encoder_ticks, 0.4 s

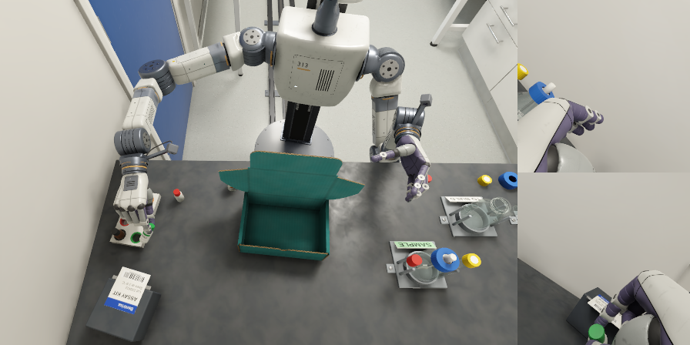R joints 73 63 -58 82 85 -31 -1, 726 -371 920, 56 24 -79, 77 20 61, 6, tips 16 31 124, 17 59 126, 7 45 63, -10 43 56, -22 42 51. L joints 28 17 4 142 18 -73 99, 525 207 1035, 71 -70 8, -70 -71 -7, 96, tips 15 12 123, 21 -106 124, 4 -106 125, -13 -107 122, -28 -104 102. Torso joints 467. Base. Camera 892 -65 1638, -46 -7 -89, -18 98 1
2883,2760,1383,2982,3016,1695,2038,6,16,31,124,17,59,126,7,45,63,-10,43,56,-22,42,51,2369,2242,2092,3667,2253,1221,3180,96,15,12,123,21,-106,124,4,-106,125,-13,-107,122,-28,-104,102,467,0,0,2048

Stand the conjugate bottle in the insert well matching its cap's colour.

2908,2752,1379,2989,2797,1609,2463,0,18,46,120,18,45,120,7,45,63,-11,43,56,-22,42,51,2369,2242,2092,3667,2253,1222,3179,96,15,12,123,21,-106,124,4,-106,125,-13,-107,122,-28,-104,102,467,0,0,2048
